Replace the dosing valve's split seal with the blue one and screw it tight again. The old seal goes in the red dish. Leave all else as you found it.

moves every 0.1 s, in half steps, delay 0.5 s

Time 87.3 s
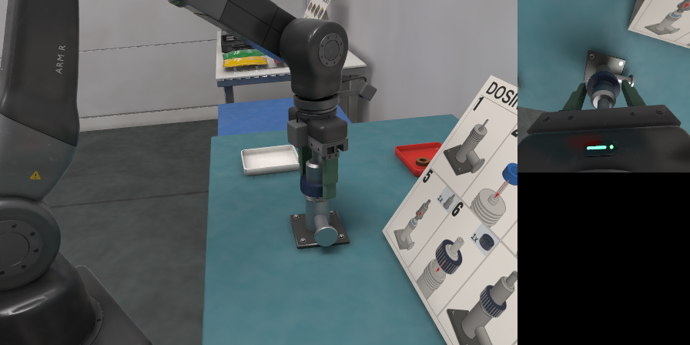C527 R524594417500600500558500418066e458475393

R498498500500390500500
R498498498500388500500
R498498498500388500500
R498498498500390500500
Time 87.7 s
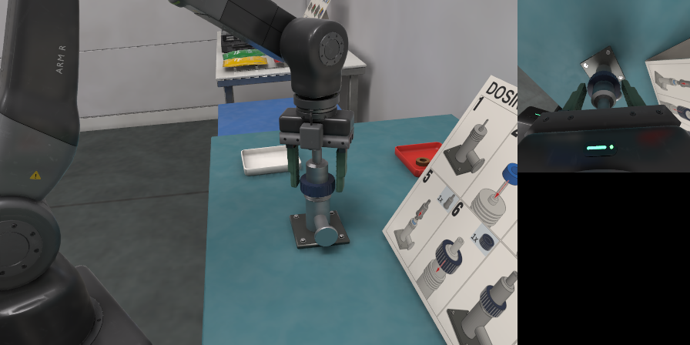C527 R524594418500600500599500486066e458475393

R498498500502390500500
R500500500502388500500
R500500500500392500480
R498498500500416498500
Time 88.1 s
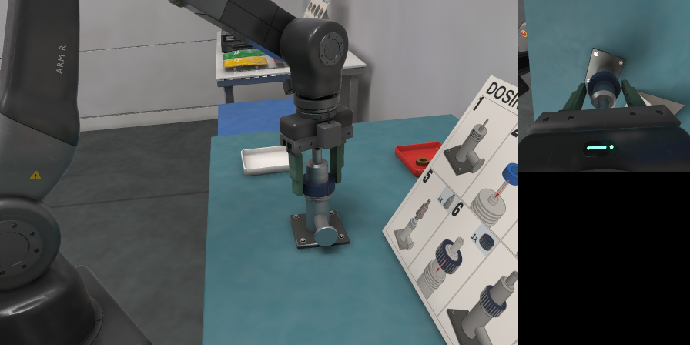C527 R524594418500600500577500563066e458475393

R498498500500444498500
R498498498500472500500
hold
hold
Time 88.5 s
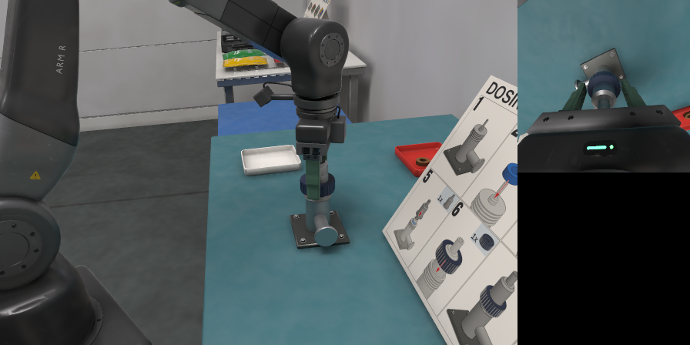C527 R524594418500600500507500600066e458475393

R498500498500500500490
hold
R498500498500506500500
R498500498500530500500
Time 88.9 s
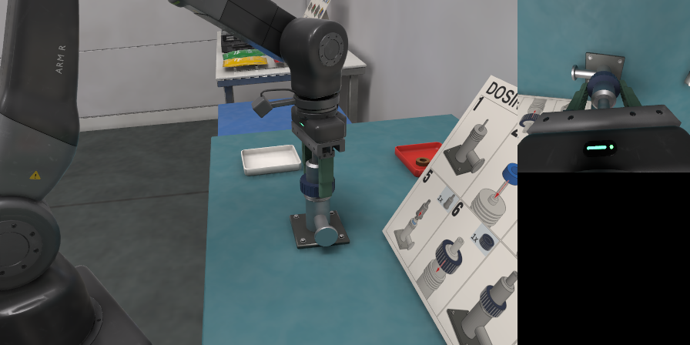C527 R524594418500600500471500596056e458475393

R498500498500560500500
R498500498500586500500
R498500498500602500500
R498500498500610500500
R498500498500610500500
R498500498500610500500
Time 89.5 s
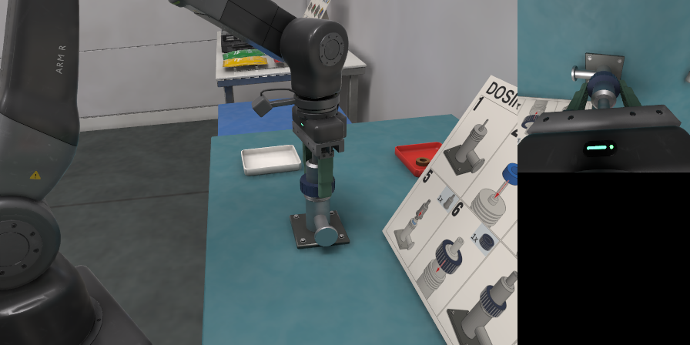C527 R524594418500600500486500599056e458475393

R498500498500612500500
R498500498500612500500
R498500498500612500500
R498500498500612500500
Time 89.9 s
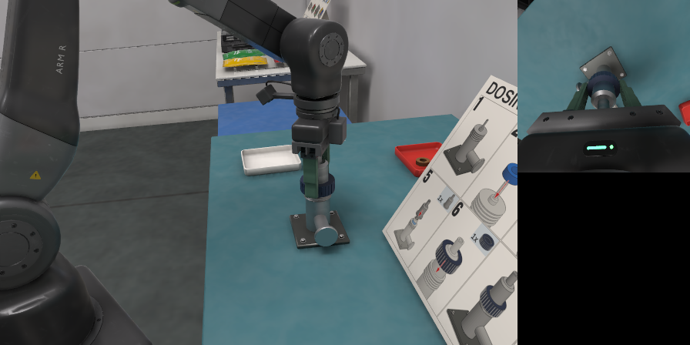C527 R524594418500600500557500582056e458475393

R498500498500610500500
R498500498500610500500
R498500498500612500500
R498500498500612500500
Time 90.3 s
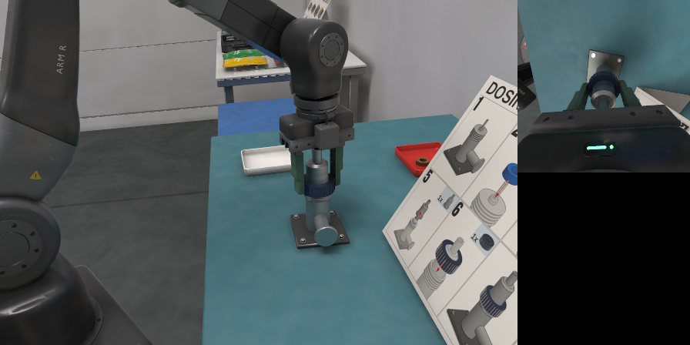C527 R524594418500600500599500514056e458475393

R498500498500612500500
R498500498500612500500
R498500498500610500500
R498500498500610500500
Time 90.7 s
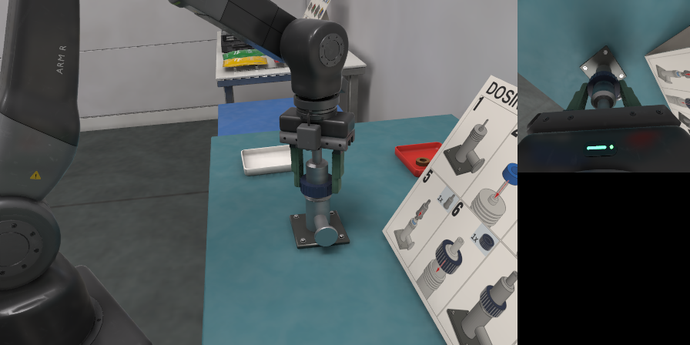C527 R524594418500600500578500437056e458475393

R498500498500612500500
R498500498500612500500
R498500498500612500500
R498500498500612500500
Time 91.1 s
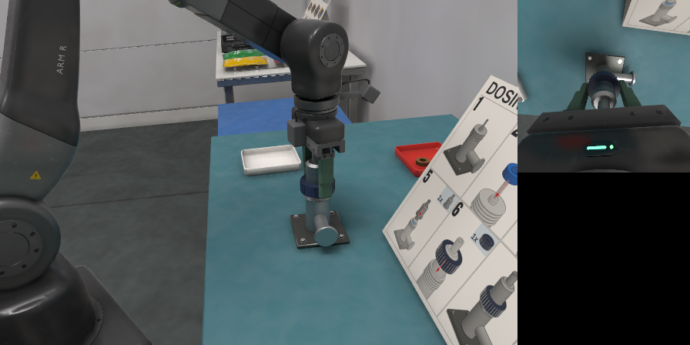C527 R524594418500600500507500400056e458475393

R498500498500610500500
R498500498500610500500
R498500498500612500500
R498500498500612500500
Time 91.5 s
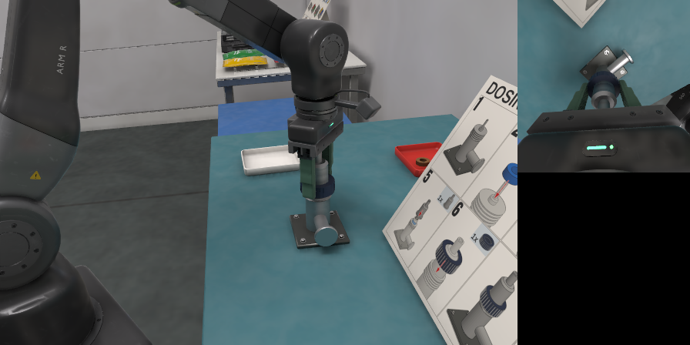C527 R524594418500600500432500427056e458475393

R498500498500606500510
R498500498500584500506
R498500498500556500510
R498498500500528500500
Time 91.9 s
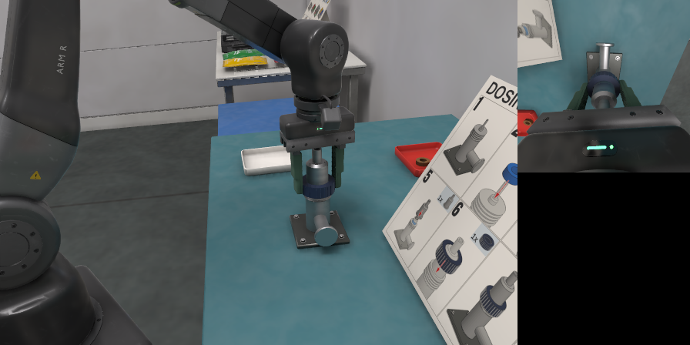C527 R524594418500600500400500500056e458475393

R498498500
hold
R498498500500500500500
hold
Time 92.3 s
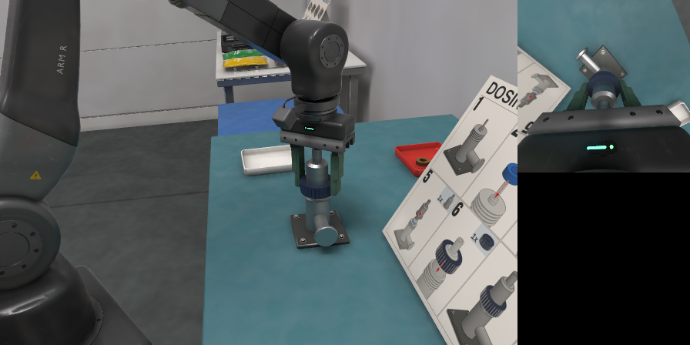C527 R524595417500600500423500564066e459475393

hold
hold
hold
R498500498500470498500
